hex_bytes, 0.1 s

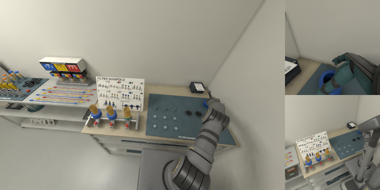R 629 665 568, 7 71 70, 99 1 -11, 81, tips 13 -9 104, 18 87 105, 4 88 106. Base. Camera 1551, 0 73 69, 100 0 0

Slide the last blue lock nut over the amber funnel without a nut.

7A27FC852800800800000800800800800800800800800800800800800
